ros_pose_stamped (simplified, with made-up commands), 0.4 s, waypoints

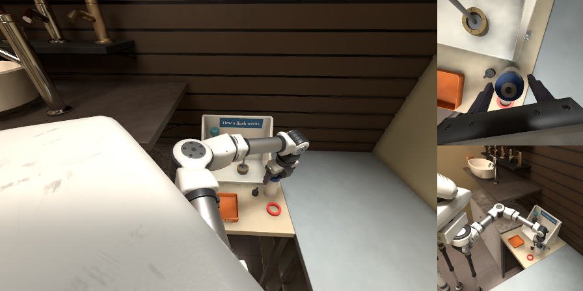R 730 311 946, 6 21 -98, 96 -28 0, 72. Base. Head 50 36. Camera 226 67 1493, 52 62 -59, 77 -64 0
pose: {position: {x: 0.7300, y: 0.3113, z: 0.9464}, orientation: {x: -0.796, y: -0.596, z: -0.088, w: 0.065}}
gripper: {position: 0.0717}
base: {forward: 0.0000, left: 0.0000, turn_left: 0.000}
head: {pan: 0.876, tilt: 0.632}

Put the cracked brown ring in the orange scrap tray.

pose: {position: {x: 0.7231, y: 0.3201, z: 0.9989}, orientation: {x: -0.796, y: -0.596, z: -0.088, w: 0.065}}
gripper: {position: 0.0777}
head: {pan: 0.872, tilt: 0.632}
